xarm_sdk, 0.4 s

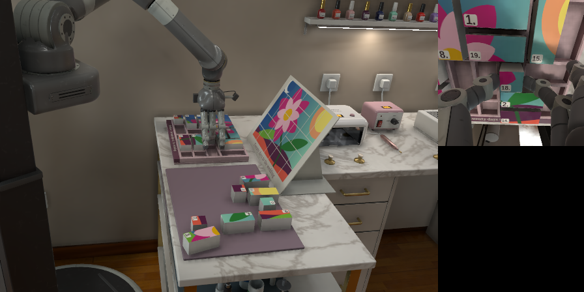R 615 -48 65, 1 0 -100, -57 -82 0, 33, tips 0 -29 175, 30 95 177, 0 27 177, -30 106 172. Base. Camera -403 -1050 717, 66 61 -44, 70 -71 6
arm.set_servo_cartesian([615.4, -48.3, 65.1, -179.8, -0.7, -34.9])
arm.set_gripper_position(182)
arm.move_thumb(0.0, -28.7, 175.4)
arm.move_index(30.3, 94.5, 176.7)
arm.move_middle(0.0, 27.2, 177.4)
arm.move_ring(-30.3, 106.2, 171.5)
base.move(0.0, 0.0, 0.0)

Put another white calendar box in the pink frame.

arm.set_servo_cartesian([616.0, -48.3, 52.9, -180.0, -1.2, -34.9])
arm.set_gripper_position(98)
arm.move_thumb(0.0, -24.2, 173.9)
arm.move_index(30.3, 94.4, 176.7)
arm.move_middle(0.0, 19.7, 175.4)
arm.move_ring(-30.3, 107.7, 170.3)
